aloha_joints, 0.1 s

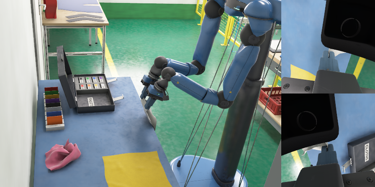R joints -23 3 111 -4 -90 -69, 500 -56 139, 40 8 -91, 92 0 40, 2. L joints -24 3 111 -5 -90 -68, 500 49 139, 40 -8 -91, -92 0 -40, 2. Torso joints 745. Base. Camera 960 1518 1102, -24 -83 -50, -97 23 8
[-0.421, 0.056, 1.931, -0.087, -1.576, -1.185, 0.02, -0.403, 0.048, 1.939, -0.078, -1.574, -1.202, 0.02, 0.745, 0.000, 0.000, 0.000]

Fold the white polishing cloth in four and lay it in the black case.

[-0.386, 0.126, 1.795, -0.054, -1.556, -1.208, 0.03, -0.370, 0.119, 1.805, -0.048, -1.558, -1.224, 0.03, 0.745, 0.000, 0.000, 0.000]
